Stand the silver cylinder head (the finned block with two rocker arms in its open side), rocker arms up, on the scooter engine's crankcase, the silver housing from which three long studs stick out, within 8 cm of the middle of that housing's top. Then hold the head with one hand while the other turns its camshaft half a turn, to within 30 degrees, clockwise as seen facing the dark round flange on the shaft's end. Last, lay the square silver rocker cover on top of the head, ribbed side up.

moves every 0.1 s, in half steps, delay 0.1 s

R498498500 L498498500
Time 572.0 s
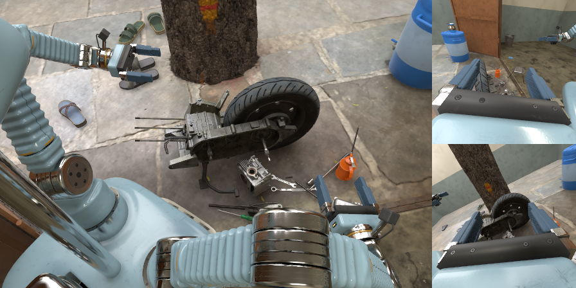C554 R561666345495507600597522504094e515599281 L444653441598508484484513402094e366595393

R497506503500498500500
R496520509498496498500
R495544522497492495500
R491570533495488493500
R489592543495486493500
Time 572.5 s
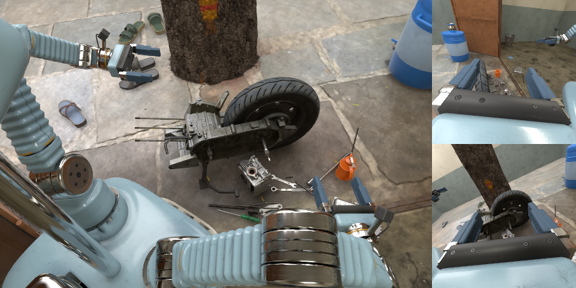C554 R560675349490509599598520508094e521603283 L444653441598508485484513402094e366595393

R486602546494484491500 L500496498
R486604546494484491500
R486606546492482490500
R486606546492482490500
R486604546492482490500
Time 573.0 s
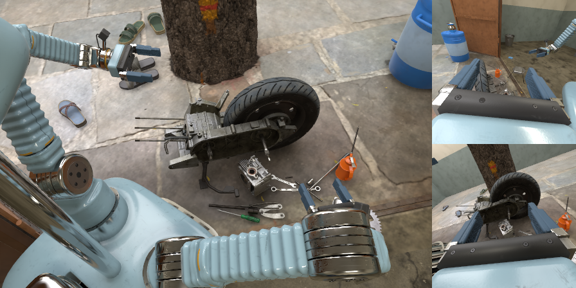C554 R557702360476516596597513522094e539620291 L444653441598509485484513402094e366595393

R485604544494484491500
R483606541494486491500
R480608539494486491500
R478606534494486491500
R478608534494484491500
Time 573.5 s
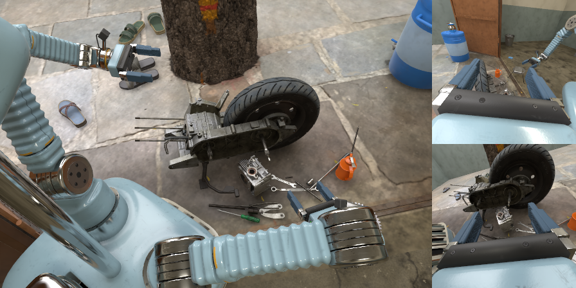C554 R553726370466521591594507534094e548637299 L444653441598509485484513402094e366595393

R478608534492484490500
R478608534492486490500
R476608534494486491500
R474602537493486492500
R470598545493488492500
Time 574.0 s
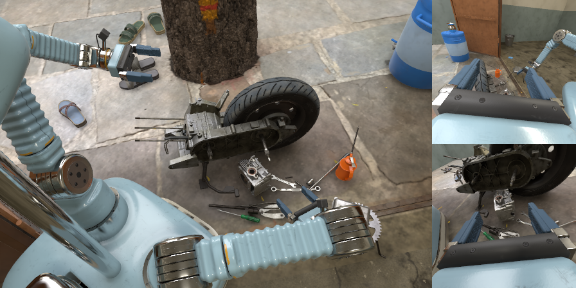C554 R547754379455529585589502546094e554659309 L444653441598509485484513402094e366595393

R466586554495490493500
R460576561497492495500
R464556556497496495500
R473536541498498498500
R485518523
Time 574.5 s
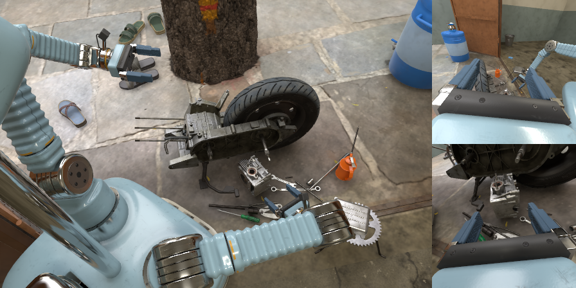C554 R539774392450534580585500552094e552678321 L444653441598509485484513402094e366595393

R494506511
hold
hold
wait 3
R500494498
hold
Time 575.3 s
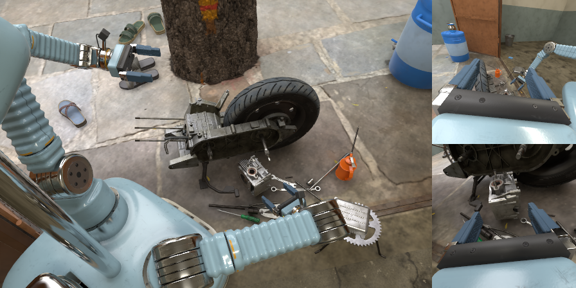C554 R537775394450534580585500553094e551681323 L444653441598508485484513402094e366595393

hold
R500496500
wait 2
R491504512 L503506497503502503500
R484510527 L510516492509502508500
R472518543 L522532484515504515500
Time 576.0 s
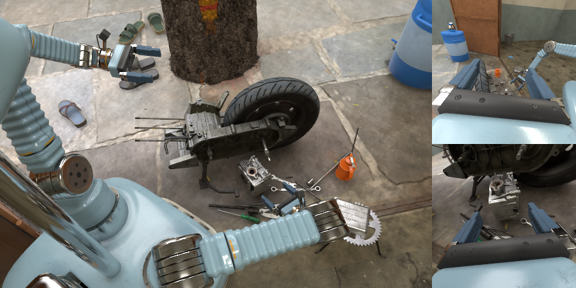C554 R536776395450534580585500553094e551681323 L444654441598510484483514402094e366595393

R468522553 L529544478522506523500
R466522552 L534552475525508526500
R472518543 L534556475527508528500
R475512540 L534558473529508529500
R478512534 L534558473529508529500
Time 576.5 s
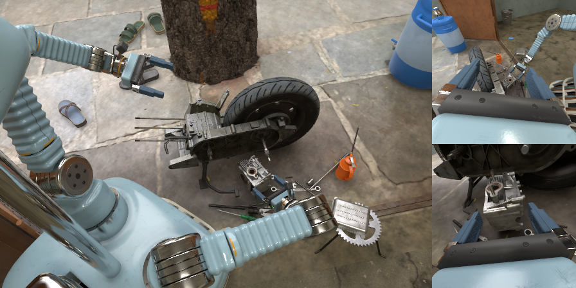C554 R529781407450534580585500553094e547687330 L452666436593533483473528408094e368594393

R484508525 L534556475529508529500
R491504514498500498460 L534556475528508531500
R497500505500500498460 L532556474528508531500
R500496502500500500460 L532556476527508528500
R500496500500500500460 L536560477527508528500
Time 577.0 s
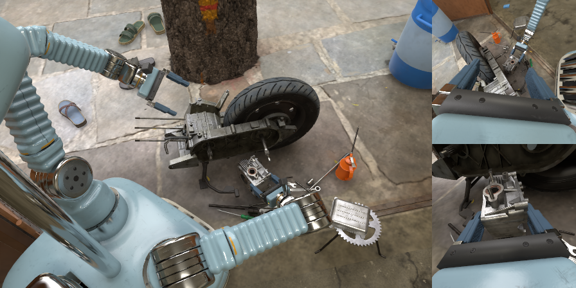C554 R526783412450534580585500553082e545690334 L461681429580558487458541419094e372594393

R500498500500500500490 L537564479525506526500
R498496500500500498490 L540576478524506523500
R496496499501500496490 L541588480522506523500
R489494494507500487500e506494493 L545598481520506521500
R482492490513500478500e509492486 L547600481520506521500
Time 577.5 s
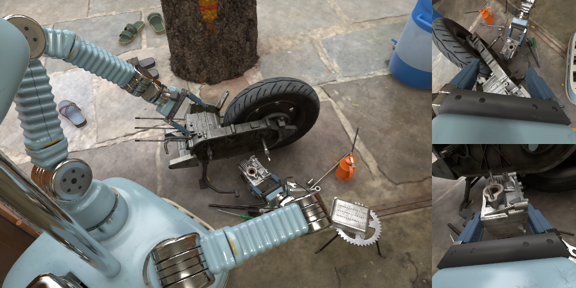C554 R526783411452534581585497552082e545689333 L472703424564577497443546432094e385599404

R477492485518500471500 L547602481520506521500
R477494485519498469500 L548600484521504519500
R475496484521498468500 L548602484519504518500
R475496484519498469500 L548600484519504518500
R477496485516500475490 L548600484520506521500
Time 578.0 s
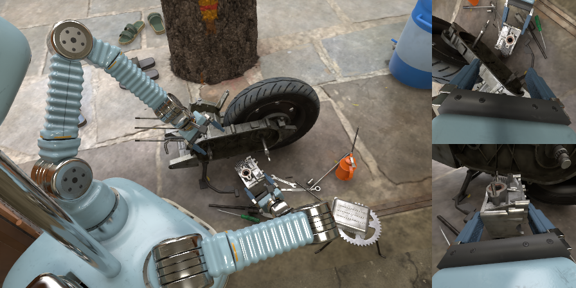C554 R520782408460532586580467549090e548690325 L485730419550586508432545443094e404617422

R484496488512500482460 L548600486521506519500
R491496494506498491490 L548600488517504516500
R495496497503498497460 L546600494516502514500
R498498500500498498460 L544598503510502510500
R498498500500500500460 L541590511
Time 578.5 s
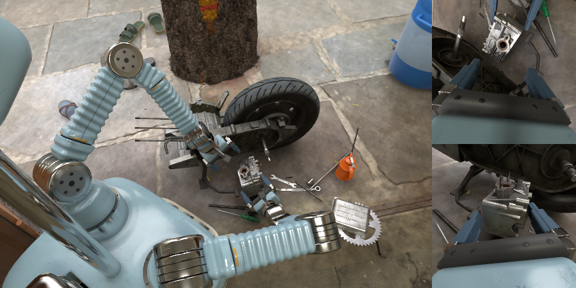C554 R518782406463531588577458547094e549691322 L495753417539590518424543451094e425633424

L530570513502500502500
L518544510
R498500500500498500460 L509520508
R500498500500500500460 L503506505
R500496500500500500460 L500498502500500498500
